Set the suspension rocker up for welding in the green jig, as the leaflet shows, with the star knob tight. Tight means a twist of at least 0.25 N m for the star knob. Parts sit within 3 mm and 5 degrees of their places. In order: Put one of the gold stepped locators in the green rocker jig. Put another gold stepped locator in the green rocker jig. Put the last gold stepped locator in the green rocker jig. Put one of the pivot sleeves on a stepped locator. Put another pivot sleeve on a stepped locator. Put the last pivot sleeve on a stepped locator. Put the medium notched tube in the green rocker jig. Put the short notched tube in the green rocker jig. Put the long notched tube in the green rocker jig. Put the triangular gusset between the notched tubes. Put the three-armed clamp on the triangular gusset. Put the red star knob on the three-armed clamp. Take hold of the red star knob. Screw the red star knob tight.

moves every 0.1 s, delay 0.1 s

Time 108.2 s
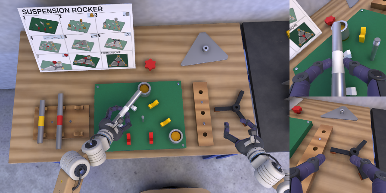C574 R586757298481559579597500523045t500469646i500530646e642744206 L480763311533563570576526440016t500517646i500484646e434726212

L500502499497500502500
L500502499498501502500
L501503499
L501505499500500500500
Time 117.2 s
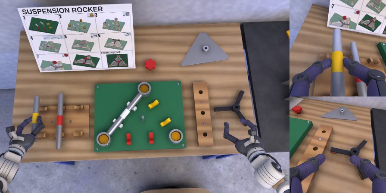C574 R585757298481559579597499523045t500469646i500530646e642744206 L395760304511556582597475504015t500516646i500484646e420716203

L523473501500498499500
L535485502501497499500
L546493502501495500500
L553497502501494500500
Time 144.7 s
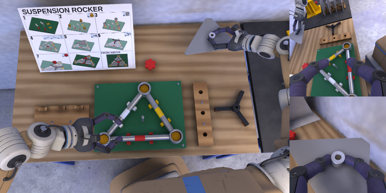C574 R571752387434557549559500581019t500482646i500518646e614694301 L481703283575563520504526403032t500525646i500476647e400677228

R500477497e497479503 L500480498e502482501
R500477497e497479502 L500479498e502482501
R499478497e497479503 L499480498e502482501
R499480497e495478504 L499483498e502484500
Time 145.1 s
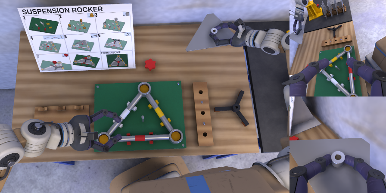C574 R571743387434557549559500581019t500483646i500518646e613686301 L481695283575563520504526403032t500525646i500476647e400669228

R499486497e494481505 L499489498e503489500
Re495489505
L500498498
hold
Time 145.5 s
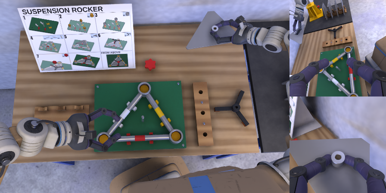C574 R571741387434557549559500581019t500482646i500518646e612681302 L481692283575563520504526403032t500525646i500476647e401667228

hold
R500495497
R499495496
R495496492
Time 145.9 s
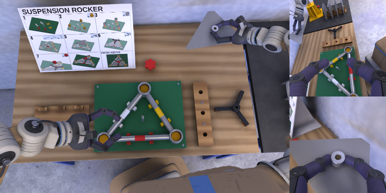C574 R571741387434557549559500581019t500483646i500518646e612681302 L481692283575564520504526403032t500525646i500476647e401667228

R490497486
R482497477500501500500
R474497468
R469498460500502500500
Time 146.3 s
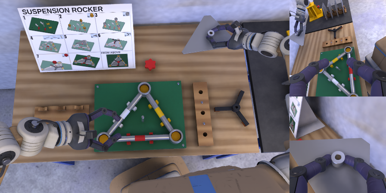C574 R564741379435558549560500580019t500483646i500518646e614691290 L481692283575563520504526403032t500525646i500476647e401667228

R465498457501502501500
R464497456501501501500
R464497457501501501500
R463498457500501501500
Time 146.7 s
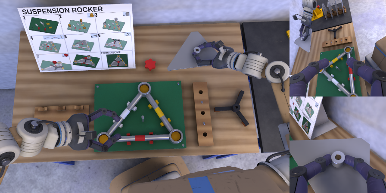C574 R548742360437558551563499578019t500483646i500518646e611703272 L481692283575563520504526403032t500525646i500476647e401666228

R463498457500501501500
R464499456501501501500
R463499455501501501500
R463499455500502500500
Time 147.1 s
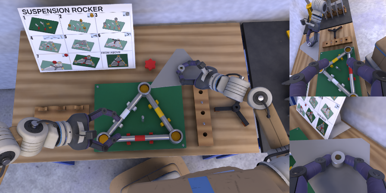C574 R532743342437557553564500577019t500483646i500518646e603709255 L481692283575563520504526403032t500525646i500476647e401666228

R464499457
R463500456500501501500
R463500456500501501500
R464501456500502500500
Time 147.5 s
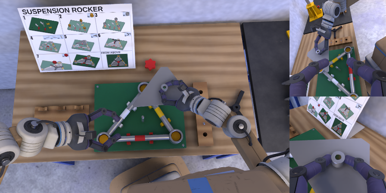C574 R516744324439557554566500575019t500483646i500518646e591710237 L480692283575563520504526403032t500525646i500476647e401666228

R465504456
R469510461501501500500e482492474
R474514468501501500500e492496488
R483511478500501501500e498499497
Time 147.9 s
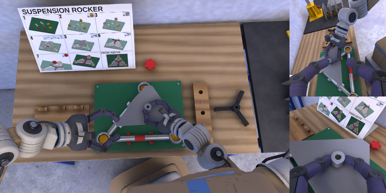C574 R503748309440558555567499574019t500483646i500518646e583707225 L480692283575563520504526403032t500525646i500476647e401666228

R491506486e501501502
R497501493e502501504
R500498497500500500500e500501503
hold
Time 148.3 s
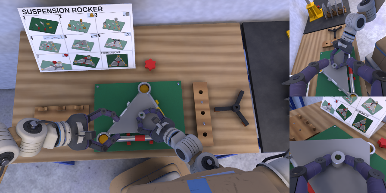C574 R499751304440557556568500573019t500483646i500518646e583707224 L480692283575563520504526403032t500525646i500476647e401666228

hold
hold
hold
R503497500
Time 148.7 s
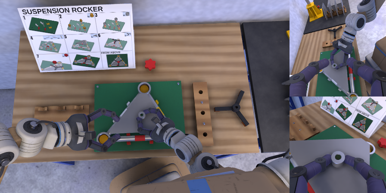C574 R499751304440557556568500573019t500483646i500518646e583707224 L480692283575563520504526403032t500525646i500476647e401666228

R504497500
R503498500
hold
hold
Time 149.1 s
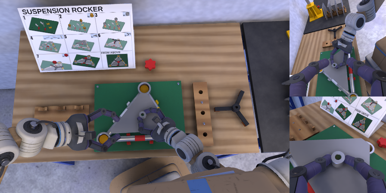C574 R500751304440557556568500573019t500483646i500518646e583707225 L480692283575563520504526403032t500525646i500476647e401666228

hold
R501499499500500501500
R502501499500500502500
R502504499501500503500
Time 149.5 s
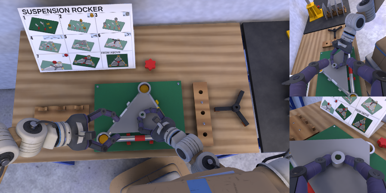C574 R500752304440557556568500573019t500483646i500518646e584707225 L480692283575563520504526403032t500525646i500476647e401666228

R502506498501500504500
R502506499
R502507499
R501505499
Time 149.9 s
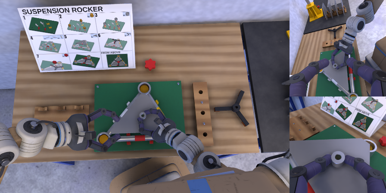C574 R500755304438554556568502573019t500483646i500518646e585707226 L480692283575563520504526403032t500525646i500476647e401666228

R501503499
hold
hold
hold
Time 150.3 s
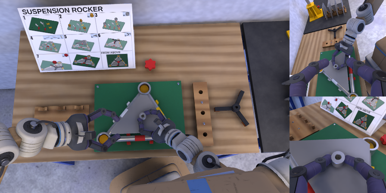C574 R500757304438554556568502573019t500483646i500518646e585708226 L480692283575563520504526403032t500525646i500476647e401666228

R502502499
R501507499
R501512499
R501517499
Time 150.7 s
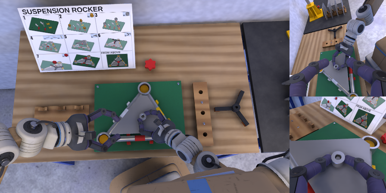C574 R500761304438554556568502573019t500483646i500518646e585708227 L480692283575563520504526403032t500525646i500476647e401666228

R501519499
R501518499
R502514499
R502508499
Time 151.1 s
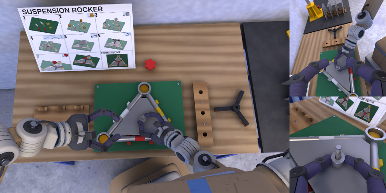C574 R500769304438554557568502573019t500483646i500518646e583709230 L480692283575563520504526403032t500525646i500476647e401666228

R501503498
R501500499
R501498499
hold
R501499499t500514494i500479491
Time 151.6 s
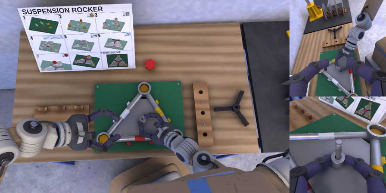C574 R500771304438554557568502573021t500482646i500519646e583709231 L480692283575563520504526403032t500525646i500476647e401666228

Rt500505499i500492498
Rt500499500i500501500
Rt500497500i500503500
Rt500496500i500504500
hold
Rt500497500
hold
R502498500t500496500i500503500
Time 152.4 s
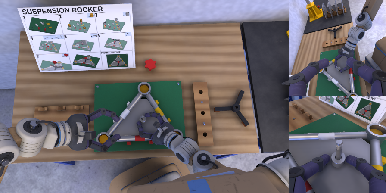C574 R500771304438554556568502573030t500477646i500523646e583709231 L480692283575563520504526403032t500525646i500476647e401666228

R502492500
R501483499
R501470499
R503458500500501500500t500494500i500506500
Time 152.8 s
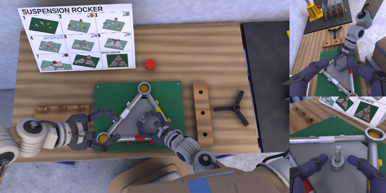C574 R500763304438554556568502573036t500474646i500526646e584708228 L480692283575563520504526403032t500525646i500476647e401666228

R512460500499504499500t500492500i500508500
R523468501499508499500
R536482502499512500500t500497500
R546492503499515500500e514490481
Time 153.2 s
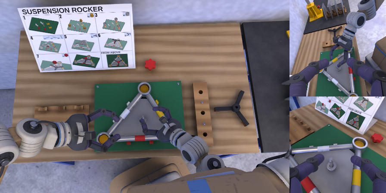C574 R509750305445556561575503566050t500466646i500533646e587705219 L480692283575563520504526403032t500525646i500476647e401666228

R553497504499517499500
R553499505499517499500
R554499504499518499500
R552499504499518499500
